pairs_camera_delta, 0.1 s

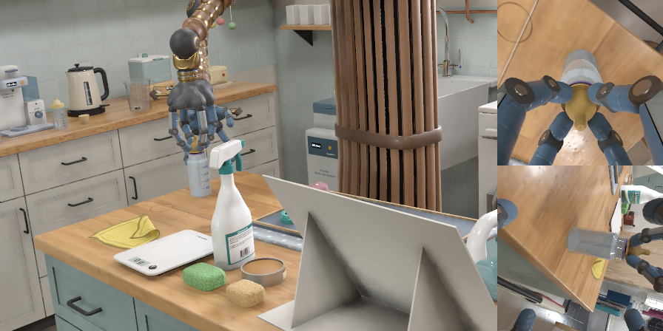R -122 -70 2303, 13 64 -76, -73 -46 -51, 169, tips 0 -95 179, 95 0 179, 0 94 179, -95 0 179. L -149 -61 2111, 9 96 26, -49 -19 85, 30, tips 0 25 179, 25 0 179, 0 -25 179, -26 0 179. Camera 632, -9 -96 -26

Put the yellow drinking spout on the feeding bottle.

R: position x=+0 y=+0 z=+0 rotation rx=+0.1 ry=+0.0 rz=+0.0 grip=+1 thumb thumb_x=+0 thumb_y=+0 thumb_z=+0 index index_x=+0 index_y=+0 index_z=-1 middle middle_x=+0 middle_y=+1 middle_z=-1 ring ring_x=-1 ring_y=+0 ring_z=-1 | L: position x=+0 y=+4 z=+2 grip=-15 thumb thumb_x=+0 thumb_y=-5 thumb_z=-2 index index_x=-10 index_y=+0 index_z=-5 middle middle_x=+0 middle_y=+10 middle_z=-5 ring ring_x=+11 ring_y=+0 ring_z=-5
